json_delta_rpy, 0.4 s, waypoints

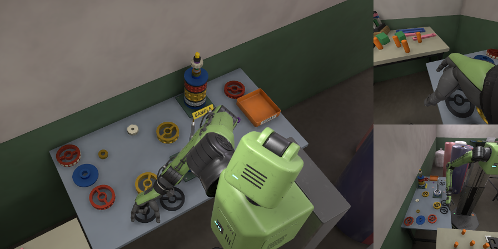R 228 -327 130, 28 48 -84, 85 -53 -2, 58, tips 15 -3 125, 15 96 126, 6 44 74, -10 40 66. Base. Camera 397 256 1590, -30 -50 -81, -87 49 2

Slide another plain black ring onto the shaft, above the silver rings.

{"arm": {"position": {"x": -53.6, "y": -55.5, "z": -54.5}, "rotation": {"roll": -0.4, "pitch": 2.1, "yaw": -5.0}, "grip": 0.33, "thumb": {"thumb_x": 0.1, "thumb_y": 17.7, "thumb_z": -18.0}, "index": {"index_x": 0.0, "index_y": -19.6, "index_z": -18.1}, "middle": {"middle_x": -0.8, "middle_y": 0.0, "middle_z": -0.2}, "ring": {"ring_x": 0.0, "ring_y": -0.2, "ring_z": -0.5}}}
